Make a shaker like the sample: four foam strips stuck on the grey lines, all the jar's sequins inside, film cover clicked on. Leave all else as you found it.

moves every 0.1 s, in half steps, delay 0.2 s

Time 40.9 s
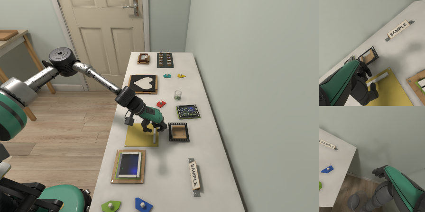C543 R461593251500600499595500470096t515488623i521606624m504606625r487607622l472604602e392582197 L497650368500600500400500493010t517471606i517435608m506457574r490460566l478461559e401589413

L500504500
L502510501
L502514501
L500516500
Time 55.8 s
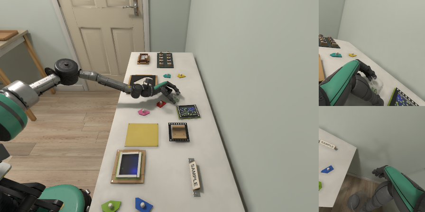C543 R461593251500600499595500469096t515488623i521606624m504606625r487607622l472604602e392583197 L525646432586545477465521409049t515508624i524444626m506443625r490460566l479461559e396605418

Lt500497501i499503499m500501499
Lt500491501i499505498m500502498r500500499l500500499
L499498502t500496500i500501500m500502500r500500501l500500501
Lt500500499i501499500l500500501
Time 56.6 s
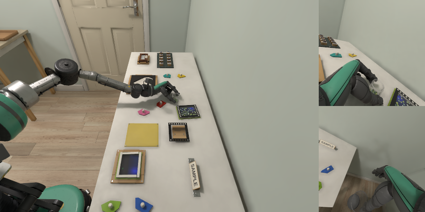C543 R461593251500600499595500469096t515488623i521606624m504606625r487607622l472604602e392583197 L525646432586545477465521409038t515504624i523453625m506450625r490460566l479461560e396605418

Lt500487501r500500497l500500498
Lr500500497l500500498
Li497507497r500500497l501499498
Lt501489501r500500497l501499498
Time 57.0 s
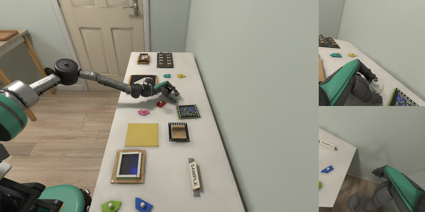C543 R461593251500600499595500469096t515488623i521606624m504606625r487607622l472604602e392583197 L525646432586545477465521409032t515500625i524453625m505453623r490460562l479461556e396605418

hold
Lr500499497l500500498
hold
hold
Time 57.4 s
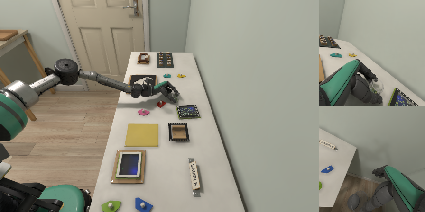C543 R461593251500600499595500469096t515488623i521606624m504606625r487607622l472604602e392583197 L525646432586545477465521409032t515500625i524453625m505453623r491460559l479460554e396605418

L499500497t501492501i498504498m500502499l500499499
L497500496t500498501i499501500m500501500r500500501l500499500
L497500496500502500500t500501500i500499500m500499500l500500501
L497500496t500501500m500498500
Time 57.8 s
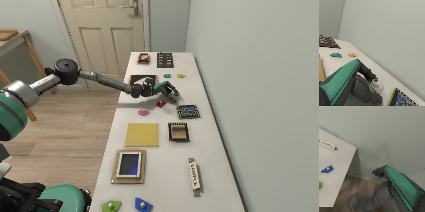C543 R461593251500600499595500469096t515488623i521606624m504606625r487607622l472604602e392583197 L525646432586545477465521409033t515500625i524453625m505453623r491459557l479460552e396605418

L497500496t500502500i500499500m500498500
L497500496t500502500i500498500m500497500
L497498496t500506499i500490501m500491501r500500501l500500501
L497498496t500506498i501487500m500484501r500502503l500500502
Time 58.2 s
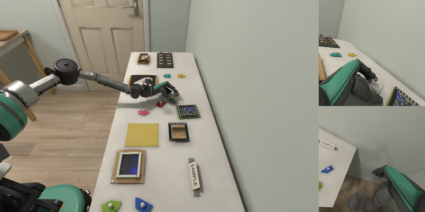C543 R461593251500600499595500469096t515488623i521606624m504606625r487607622l472604602e392583197 L525646431586545476464521409037t515503625i524451625m505451624r491459558l479460553e395605418

L497498496t500505499i500484501m500480501r500501506
L497500494t500501500i500483500m501480501
Li499482500m501483501l500500502
L497500496t500497501i500485500r499500502
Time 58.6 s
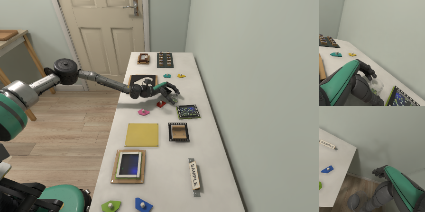C543 R461593251500600499595500469096t515488623i521606624m504606625r487607622l472604602e392583197 L524646430586545476464521409057t515509624i524438625m506435625r491461561l478460555e395605418

L497498496t500496501i500491500r499500502
L497498496t500495500m500498500r500499501l500500502
L497500496t500495500r500499501
L497500496t500496500
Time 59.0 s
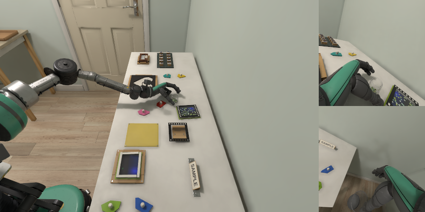C543 R461593251500600499595500469096t515488623i521606624m504606625r487607622l472604602e392583197 L524646429586545476464521409073t515507625i524419626m506419626r490461565l478460556e394605419

Lt500497500
L498498499t500496500l500501501
Lt499496500
Lt499496500
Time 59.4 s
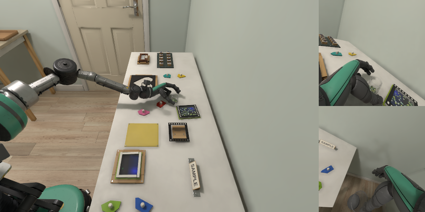C543 R461593251500600499595500469096t515488623i521606624m504606625r487607622l472604602e392583197 L523647428586545476464521409069t515502625i524418626m506418626r490460566l478460558e394605419

Lt500496500l501500501
Lt500495500
Lt500495500
Lt500495500
Lt500495500
L498500499t500497500i500505500m500505500
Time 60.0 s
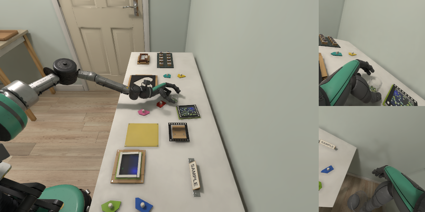C543 R461593251500600499595500470096t515488623i521606624m504606625r487607622l472604602e392583197 L523646428586545476464521409060t515493625i524418626m506418626r490460566l479460560e394605419

L496500495t500496500
L493500492t500496500i500505500m500505500
L491498491499498497500t500496500i500506500m500506500
L493498492t500496500i500506500m500505500
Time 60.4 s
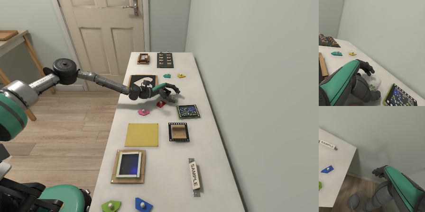C543 R461593251500600499595500469096t515488623i521606624m504606625r487607622l472604602e392583197 L523647428586545476464521409051t515488625i524422626m506422626r490460566l479460560e393605419

L496500495500500500500t500496500i500506500m500506500
L499500497t500495500i500506500m500506500
Lt500495500i500506500m500506500
Lt500494500i500506500m500506500
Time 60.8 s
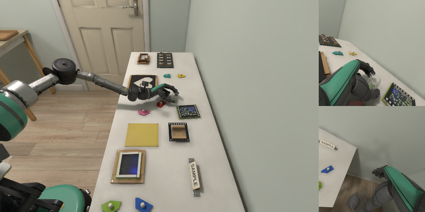C543 R461593251500600499595500469096t515488623i521606624m504606625r487607622l472604602e392583197 L522647427587544477465521409039t515483625i524429626m506429626r490460566l479460560e392605419

Lt500500499i499501500m500506500
Lt500495499i499503499m500502499
Lt500489498i499506498m500503498r500500498l500500499
Lt501483497i499508498m500505497r500500497l500500497
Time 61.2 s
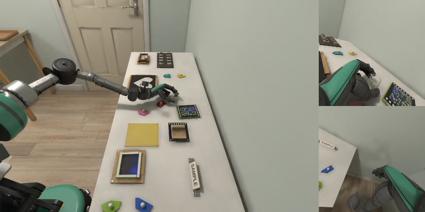C543 R461593251500600499595500470096t515488623i521606624m504606625r487607622l472604602e392583197 L522647426587544477465521409034t515483625i524432626m506434626r490460566l479460560e392605419

Lt501482497i499508498m500506498
Lr500500497l501500497
Lr500500497
Lm499507497l501499498
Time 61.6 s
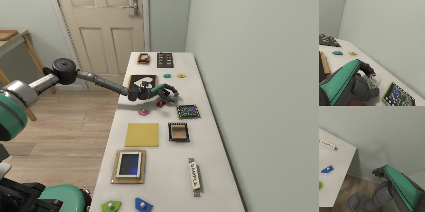C543 R461593251500600499595500469096t515488623i521606624m504606625r487607622l472604602e392583197 L522647426587544476465521409032t515481624i524433626m507434625r490460564l479460557e392605419

Lr500500497l500500498
hold
Lr500499497l500500498
hold
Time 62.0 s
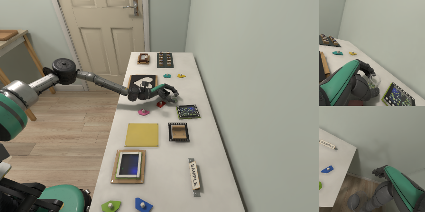C543 R461593251500600499595500469096t515488623i521606624m504606625r487607622l472604602e392583197 L522647426587544476465521409032t515480625i524433626m506434625r490460560l479460554e392605419

hold
L500492500r500499498l500499498
L498482499
L496468495502506501500
L493460487502512501500r499499499l500499500e479490509
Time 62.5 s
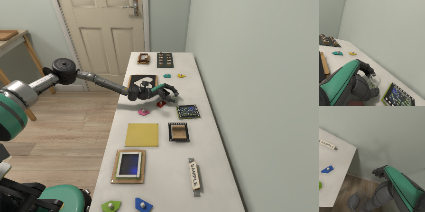C543 R461593251500600499595500469096t515488623i521606624m504606625r487607622l472604602e392583197 L522646426587544476465521409032t515480625i524433626m506434625r490459557l478459552e392605419

L487456474504522500500
L481454460506532501500
L478468456505536503500
L481474455505538503500
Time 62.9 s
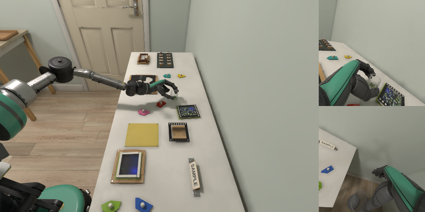C543 R461592251500600499595500470096t515488623i521606624m504606625r487607622l472604602e392582197 L520638422583546468454523414032t515480625i524433626m506434625r490458556l478458551e388604421

L480480457507536504500
L484484464506530501500
L488490473504522500500
L491498479504518500500
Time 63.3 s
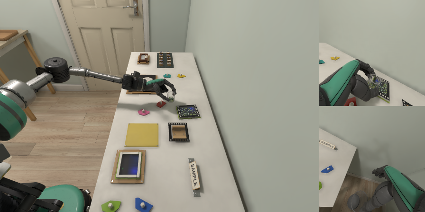C543 R461593251500600499595500470096t515488623i521606624m504606625r487607622l472604602e392582197 L515633412571549450433524430032t515480625i524433626m506434625r490458556l478458551e382606423

L491498479504516500500
L491498479506516501500
L491494479506516501500
L490496476505520503500
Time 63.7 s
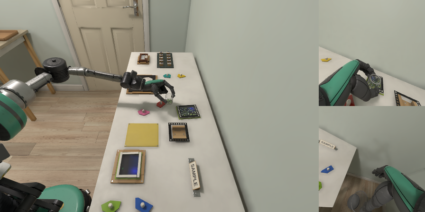C543 R461593251500600499595500469096t515488623i521606624m504606625r487607622l472604602e392582197 L513632407564551443425526439032t515480625i524433626m506434625r490458556l478458551e381606424

L486496467508528502500
L483496456511534501500
L481494448513538501500
L476494439515546501500
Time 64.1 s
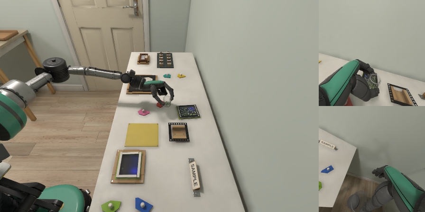C543 R461593251500600499595500470096t515488623i521606624m504606625r487607622l472604602e392582197 L511631401553555436416528454032t515480625i524433626m506434625r490458556l478458551e381606423

L474496431519552503500
L473494428521552503500
L473496428522552501500
L472496427523552499500
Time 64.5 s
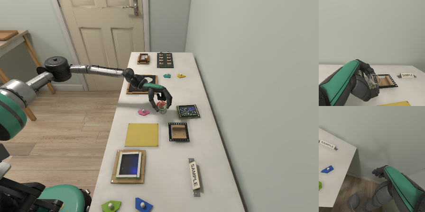C543 R461593251500600499595500469096t515488623i521606624m504606625r487607622l472604602e392582197 L505631387529564429405530488032t515480625i524433626m506434625r490458556l478458551e384604423

L473496428525552500500
L473496428527550501500e543482476
L473496428528550499500
L473498426529550498500
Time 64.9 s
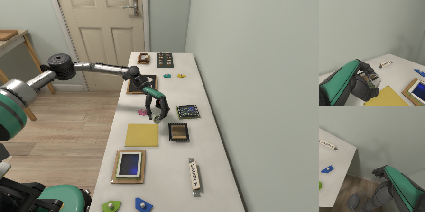C543 R461593251500600499595500469096t515488623i521606624m504606625r487607622l472604602e392582197 L499631372503576435408528529032t515480625i524433626m506434625r490458556l478458551e392599419

L474494426530548496500t500484497m500506498r500499500
L472496430530546496500
L471498432531546494500
L476500436532546492500
